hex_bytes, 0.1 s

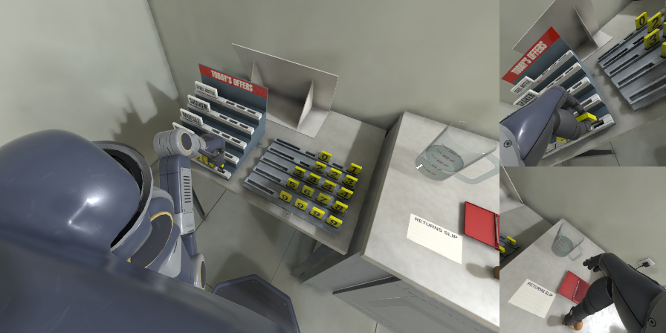R 543 351 159, 0 100 0, 53 0 85, 96, tips 15 -12 123, 21 106 124, 4 106 125, -13 107 122, -28 104 102. L -107 580 422, 2 100 3, -46 4 -89, 0, tips 15 -36 124, 17 -55 126, 7 -45 63, -11 -42 56, -22 -42 51. Base. Head 32 56. Camera 1470, 0 83 56, 100 0 0

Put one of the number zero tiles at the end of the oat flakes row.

80080080080080080000080080080080080080080080080080080080080080080080880981A800800800FFF800800800800800800800800800800800800800800800800800800800800
